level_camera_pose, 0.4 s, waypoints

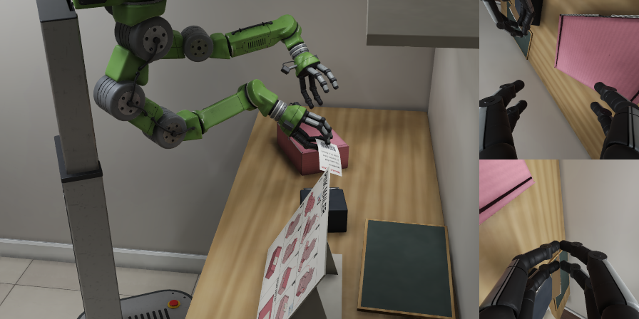R 227 914 1768, 84 49 -24, 46 -87 -17, 0, tips 18 -5 146, 18 7 147, -18 7 146, -18 -6 146. L 241 873 2003, 42 70 -58, -29 71 64, 110, tips 18 63 147, 18 -63 147, -18 -62 146, -18 62 146. Base. Camera 1931, -1 48 88, 100 3 0
R557728692584549476546413483000t500500500i500500500m500500500r500500500 L560718751542570442471571564110t500500500i500500500m500500500r500500500 B500500500

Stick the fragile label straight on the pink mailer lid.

R562726706583555510556417496000t500502499i500495498m500496499r500505498 L560718751542570442471571564109
